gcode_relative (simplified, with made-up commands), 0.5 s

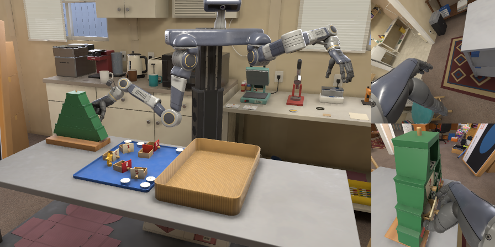R -30 -663 120, 45 -38 -81, -64 -77 0, 36, tips 13 11 124, 13 80 125, 7 45 62, -10 43 56, -22 42 51. L 366 472 336, 0 0 -100, -100 0 0, 96, tips 15 12 123, 21 -106 124, 4 -106 125, -13 -107 122, -28 -104 102. Base. Camera 1631 -737 629, -90 31 -32, 32 95 0

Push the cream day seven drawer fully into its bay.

T1 G91 G1 X-10.7 Y12.2 Z5.5 A0.2 B0.2 C0.5 S36.6
T1 M100 (thumb) 0.9 1.0 0.0
T1 M100 (index) 1.2 0.2 0.0
T1 M100 (middle) 0.0 -1.0 10.9
T1 M100 (ring) 0.3 -2.8 7.6
T1 M100 (little) 0.4 -2.1 6.2
